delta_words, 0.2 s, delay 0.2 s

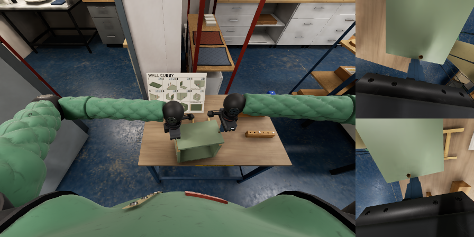R 236 633 372, 2 100 0, -15 1 99, 0. L -20 633 330, -1 100 0, 16 0 -99, 0. Base. Head 0 54. Camera 859, 0 82 57, 100 0 0

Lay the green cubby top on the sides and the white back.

R left 5 down 10 near 4 tipleft 3 open 1 L right 2 down 3 away 1 tipleft 1 open 1 B500500500
